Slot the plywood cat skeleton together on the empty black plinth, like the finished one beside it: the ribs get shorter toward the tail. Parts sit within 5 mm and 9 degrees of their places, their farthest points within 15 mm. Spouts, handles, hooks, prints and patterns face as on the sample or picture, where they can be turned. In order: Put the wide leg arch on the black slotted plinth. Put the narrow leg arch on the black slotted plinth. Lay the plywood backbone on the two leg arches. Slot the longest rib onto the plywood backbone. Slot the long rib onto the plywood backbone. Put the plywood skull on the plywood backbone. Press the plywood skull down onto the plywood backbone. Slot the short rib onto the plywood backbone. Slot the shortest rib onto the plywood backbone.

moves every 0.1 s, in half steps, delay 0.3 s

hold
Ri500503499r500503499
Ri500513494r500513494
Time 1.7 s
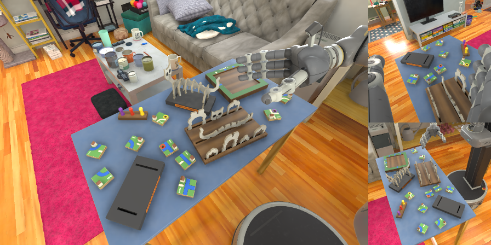C551 R548577348404524486491521597152t500408676i530590678m500590678r470590678e630473314

Ri500520490r500520490
Ri500528482r500528482
Ri500522485r500522485
Ri500515489r500515489
Ri500508494r500508494
hold
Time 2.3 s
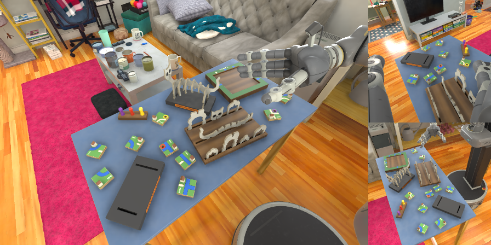C551 R548577348404524486491521597152t500407676i530613666m500590678r470613666e630473314

Rt500501500m500499500
R495510497497500493500t500509500m500491500
R489526492493498485500t500512500m500488500
R482544487492498477500t500511500m500489500
R479556488490500469500t500509499m500490499
R479560488488502465500t500508499m500489499
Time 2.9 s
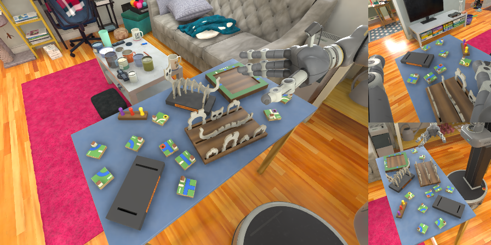C551 R547579348405527486492523597149t500412677i530625657m500585679r470625657e628473314

R480560491489504463500t500507500m500489500
R483558496492506463500t500507500m500488500
R486554500495510462500t500507500m500488500
R488552504498514464500t500508500m500488500
R490548508500514466500t500508500m500488500
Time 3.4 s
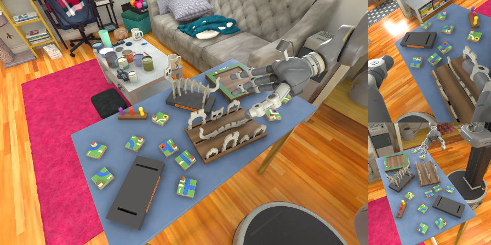C551 R542595345417553482502535594119t500425676i530625657m500567678r470625657e619472313

R491544513501518467500t500508500m500488500
R490538515504520466500t500509500m500489500
R488532516507522469500t500509500m500495500
R488526524510526473500t500510500m500496500
R488518528513528475500t500510500
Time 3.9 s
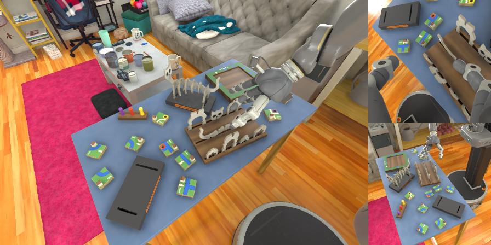C551 R539610347436576491526532591090t500436676i530625657m500549678r470625657e609472309

R485512528515528479500t500510500
R482504529517528483500t500504500
R480498532519530487500t500507499i500498502m500486498r500498502
R475490532521530491500t500503500i500499500m500499500r500499500
R474484530523530494500m500498500e494502498
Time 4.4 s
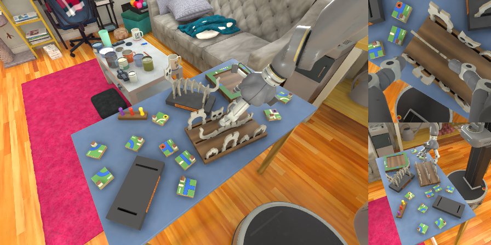C551 R536615354454588511551516584074t500447676i530625657m500544678r470625657e601471305

R470478528526530498500t500502500i500501499m500507501r500501499e511502515
R470472528526528501500t500502500i500505496r500505496e502504511
R464466523527526507500i500505496m500503500r500505496
R460464518526526511500
R460464516527522514500
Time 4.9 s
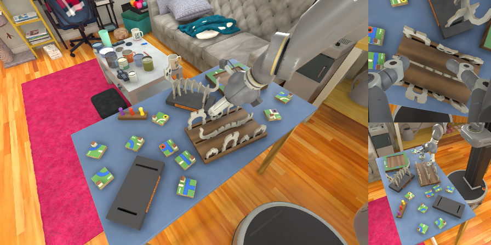C551 R529612364469585542576495565066t500453676i530621661m500541678r470621661e596472302

R459468513527520517500
R455484508528518520500
R454508502525516523500
R463538496518508520500
R481562492509502511500
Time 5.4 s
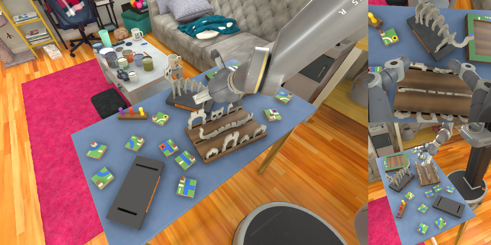C551 R519603369472570566588492546066t500454676i530624658m500543678r470624658e591473302

R497564493
R501550496
R501530498499498502500
hold
R503502500
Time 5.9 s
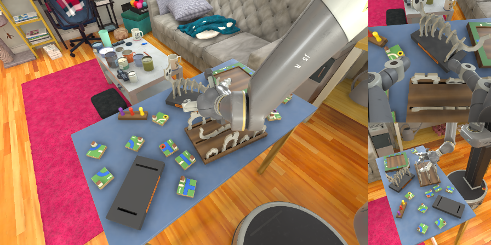C551 R512614368469557576592498539066t500454676i530623658m500543678r470623658e575487311

hold
hold
R499508502
R495524504500502500500
R495536504
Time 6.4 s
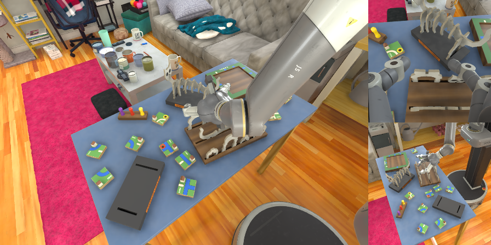C551 R512617368468557576592499540066t500454676i530623658m500543678r470623658e575488312

R497540500
R500540500
R500540500
R500536500
R501532498
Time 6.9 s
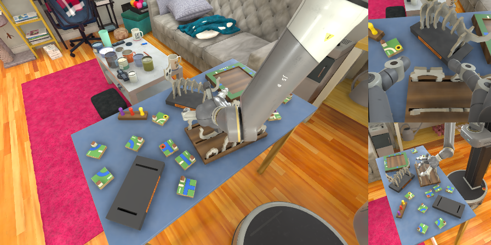C551 R511625369468557576592499539066t500454676i530623658m500543678r470623658e569495315

R501522498
hold
hold
R502498501t500501500m500499500
Rt500505500m500495500
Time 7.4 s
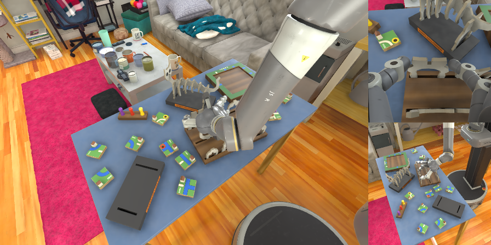C551 R511633368468557576592499539066t500454676i530623658m500543678r470623658e566501318

hold
R500500500t500505500m500495500
Rt500505500m500495500
Rt500505500m500495500
Rt500501500m500499500
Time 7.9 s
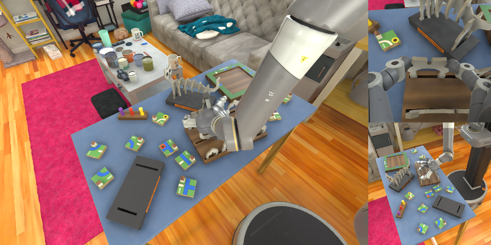C551 R511633369468557576592499539059t500457676i530623658m500540678r470623658e566501318

Rt500509498i500499501m500486497r500499501
Rt500518495i500496504m500472492r500496504
Rt500524493i500492507m500464488r500492507
Ri500491507r500491507
R500488500t500524493i500492506m500464487r500492506
R500468500i500492506r500492506
R495456494501508498500i500492505r500492505e511470478
R485454487501520498500
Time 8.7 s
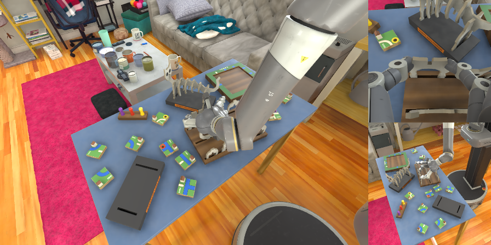C551 R511633369468557576592499539051t500461675i530615665m500536678r470615665e566500318

R470464474500530500500
R458474463500534500500i500495503r500495503
R447482450500534500500i500493504r500493504
R438488442500534500500
R433492436501534498500e439544457
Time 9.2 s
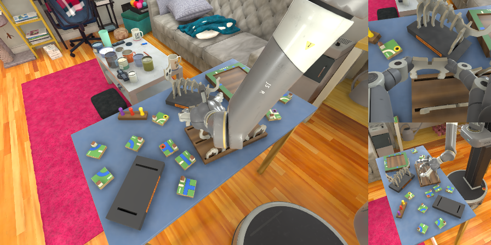C551 R507622365481557580597499524051t500461675i530606671m500536678r470606671e563495308

R427494429501532498500e439552457
R427496429500528500500e442556454
R427496429500524500500e446558452
R429498430500520500500e447562450
R429500430502518501500e451566448
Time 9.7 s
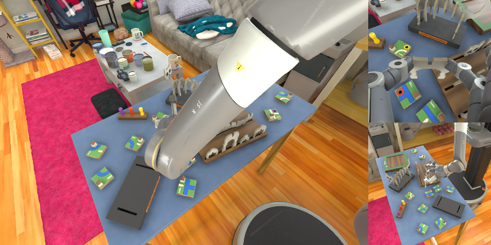C551 R489619348507557582600498492051t500461675i530599675m500536678r470599675e547507296

R429500430502516501500e455572449
R431502432500512500500
R438508442500508500500
R450518453502506501500
R467526470
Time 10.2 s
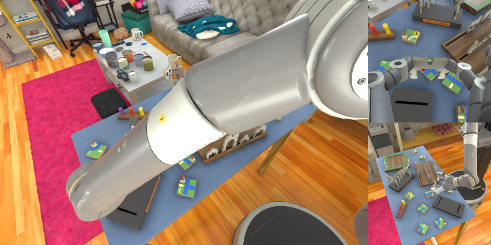C551 R470619328523557579597498474051t500462675i530599675m500536678r470599675e534527281

R486530488
R497522500
R500510503
hold
hold
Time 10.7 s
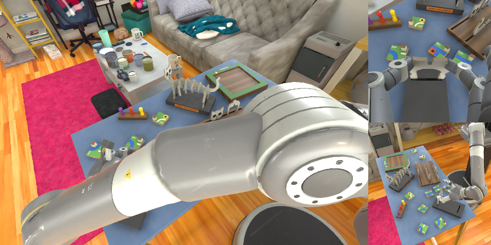C551 R460625319526556579595498470051t500462675i530599675m500536678r470599675e530541274

hold
hold
R500502500
R499504502
R497508500
R497510500
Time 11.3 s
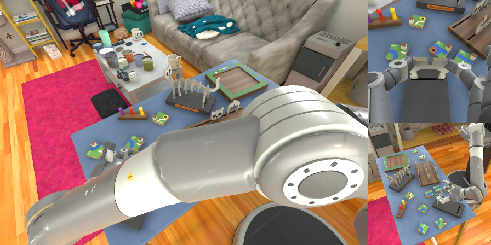C551 R460626319525556579595498470051t500462675i530599675m500536678r470599675e530541274

R500510500
R503510500
R502510501
R500510500
R500510500
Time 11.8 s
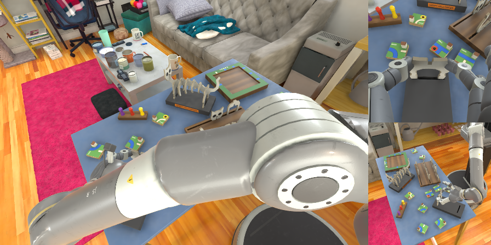C551 R460628319525556579595498470051t500462675i530599675m500536678r470599675e529543274

R500510500
R502512501
R502512501
R500512500
R500510500
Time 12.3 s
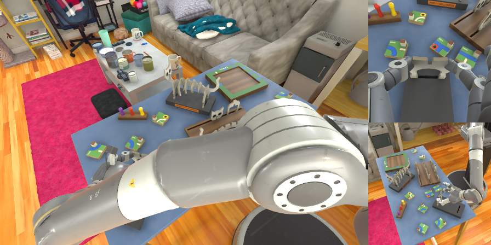C551 R460631319525556579595498470051t500462675i530599675m500536678r470599675e529546274

R502510501
R502510501
R502510501
R500510500
R500500500
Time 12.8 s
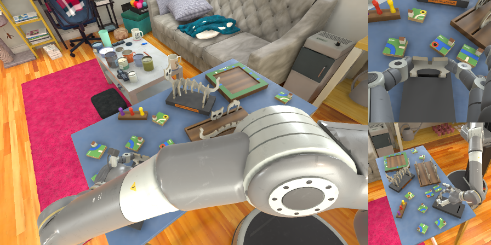C551 R460634319525556579596499470051t500462675i530599675m500536678r470599675e529548274

hold
hold
hold
hold
hold
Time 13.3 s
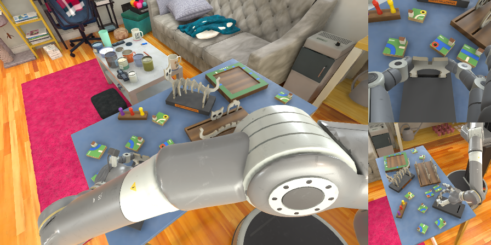C551 R460634319525556579596499470051t500462675i530599675m500536678r470599675e529548274

Rt500516496i500499500m500474492r500499500
Rt500505499m500492498
Rt500499500i500501500m500501500r500501500
Rt500498500i500501500m500502500r500501500
Rt500496500m500502500
Rm500502500
Rt500497500m500502500
Rt500497500
R500496500t500496500i500506497m500504500r500506497
R500480500i500513492r500513492
R503462500t500497500i500518488m500504500r500518488
R506450502i500515489r500515489
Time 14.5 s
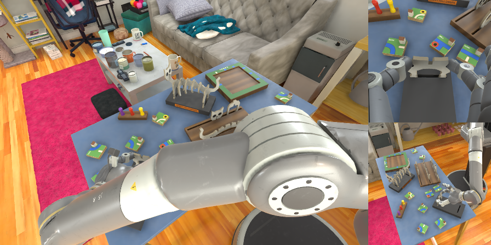C551 R460634319525556579596498470060t500457675i530600675m500541678r470600675e529548274

R517452504t500498501i500510492r500510492
R541466512498500499500i500508493r500508493
R563478518497498500500i500506495r500506495
R580484522497496500500
R588488521496494499500i500502498r500502498
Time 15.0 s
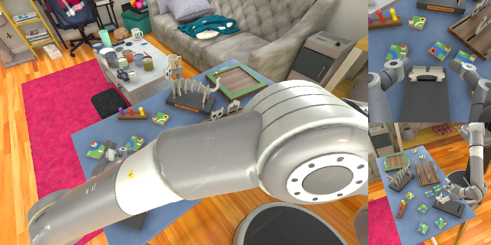C551 R462624320525556579596499471068t500454675i530618662m500545678r470618662e530538275

R593492524494490501500
R596494526492488501500e555414544
R599494526490484500500e563418547
R602494525488480499500e572420541
R602494525487476498500e578422538
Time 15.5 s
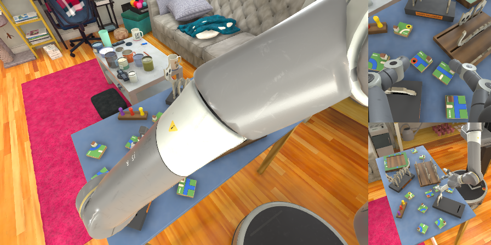C551 R483620325519559578597499477069t500453676i530624658m500545678r470624658e541512284

R604494526486472500500e585424535
R601496527484470498500e590430532
R595498525482470497500e591438527
R585498521482470497500e590446522
R580500522483470496500e588454518
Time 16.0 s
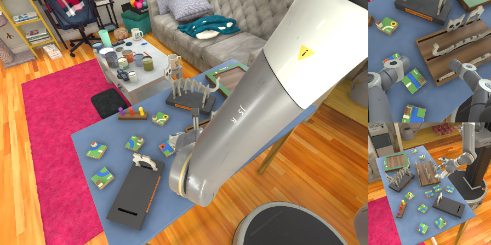C551 R510619333501567574600499499069t500453676i530624657m500545678r470624657e562489295

R572502519485470494500e581462513
R562504517486472495500
R548510515488478496500
R530520509492486497500
R517524504497492498500
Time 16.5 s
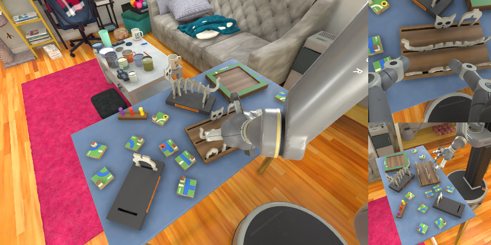C551 R534619338483578560596498529069t500453676i530624657m500545678r470624657e586475301

hold
hold
R500500500
hold
R499500502
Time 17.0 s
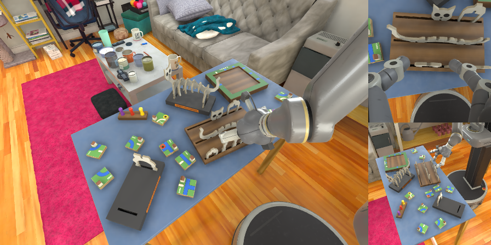C551 R541623340478582553591498542069t500453676i530624657m500545678r470624657e592474305

R499504502
R499518502500502500500
R499532502
R499538502
R500536497
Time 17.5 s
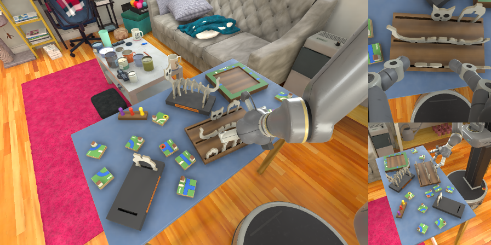C551 R541624340478582553591498541069t500453676i530624657m500545678r470624657e590476306

R500532497
R500524500
hold
R500502500
Rt500503500m500498500
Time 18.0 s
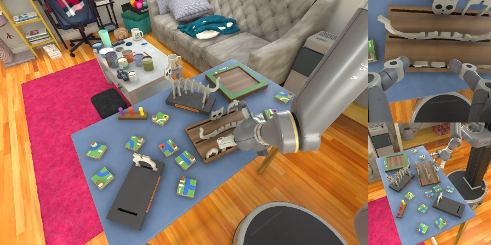C551 R541633341478582553591498541069t500453676i530624657m500545678r470624657e585482313

Rt500505500m500495500
Rt500505500
Rt500505500m500495500
Rt500505500m500495500
Rt500505500m500495500
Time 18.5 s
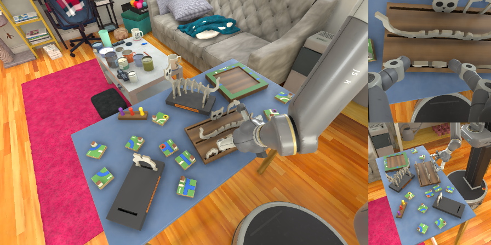C551 R541635341478582553591498541064t500455676i530624657m500542678r470624657e584484315

Rt500503500m500497500
Rt500513497i500496504m500480495r500496504
Rt500524493i500493506m500464488r500493506
Rt500529490i500493506m500457483r500493506
R500498500i500492506m500458484r500492506
R500480500t500529491i500492506m500456484r500492506
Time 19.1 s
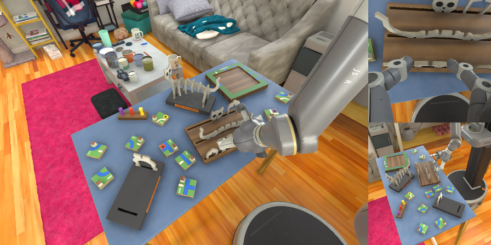C551 R541635341478582553591498541054t500460676i530623658m500538678r470623658e584484315

R500458500i500492506m500456483r500492506
R498434496500496500500i500492505r500492505
R493416493500492500500i500492505r500492505
R479422485498482499500i500492505r500492505
R463440476498470499500i500492505r500492505
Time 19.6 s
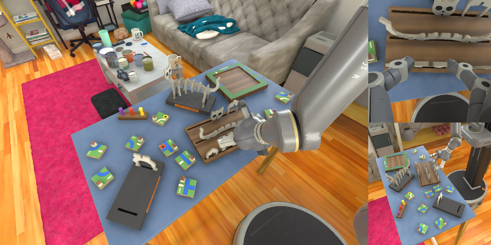C551 R541630341478582553591498541053t500462675i530612667m500538677r470612667e587480311

R454464475500464500500
R452480474500464500500
R454488472500462500500
R455492473500462500500
R457496474499464502500e508504523
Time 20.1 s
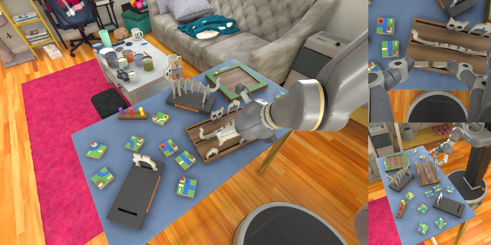C551 R532612335466582546578497562053t500462675i530600674m500538677r470600674e599467293

R454498472499464502500
R454500472499462502500
R454502472499462502500
R455502473500464500500
R454502475500464500500
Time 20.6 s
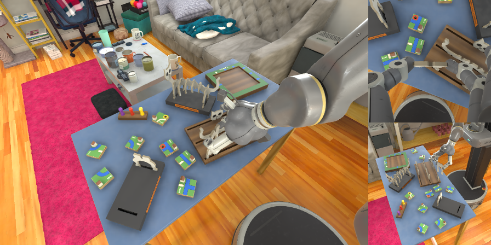C551 R520610328454582533555497583053t500462675i530600675m500538677r470600675e600468297

R454504472499462502500
R454504472499464502500
R454504475499464502500
R452506471497462500500
R452506474497464500500
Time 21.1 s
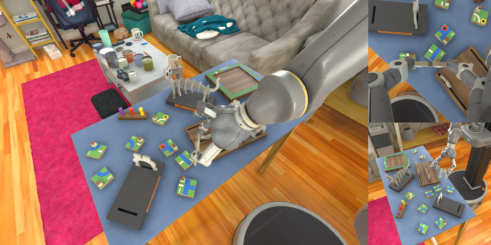C551 R506611318444582513518497598053t500462675i530600675m500538677r470600675e599473307

R454506475500464500500
R454506472500464500500
R451506473499464502500
R452508474499464502500
R452508474499462502500
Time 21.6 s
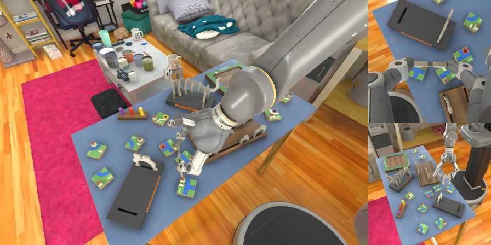C551 R494613311444582494486498599053t500462675i530600675m500538677r470600675e595479315

R451506473500462500500
R452508474500464500500
R452508474499464502500
R451508473499464502500
R451508473500464500500
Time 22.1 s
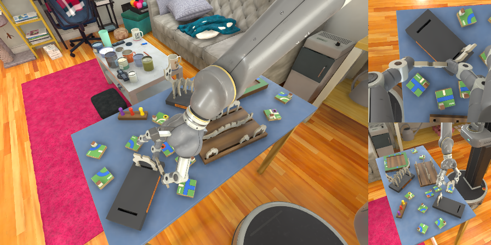C551 R480615303449582474452498588053t500462675i530600675m500537677r470600675e586489324

R450510470500464500500
R452510471499466502500
R451510473499466502500
R451510473500464500500
R452514471502464501500
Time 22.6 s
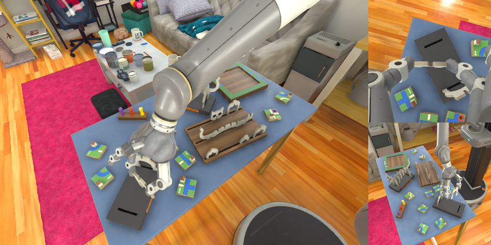C551 R467618295462582458424498565053t500462675i530600675m500538677r470600675e574503328

R455518473502468501500
R460520477500472500500
R474526484499482502500
R491534496
R500524503
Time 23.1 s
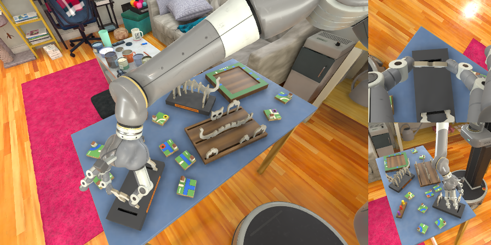C551 R454621287478582447407498536053t500462675i530600675m500538677r470600675e558520324

hold
hold
hold
hold
hold
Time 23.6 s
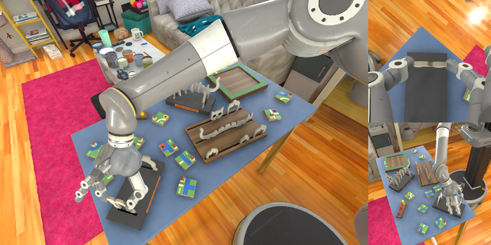C551 R450628285482582445404497529053t500462675i530600675m500538677r470600675e552528322

R501500498501498498500
R501502496505498496500
R499504494507500497500
R498506496
R500510500
R502512501
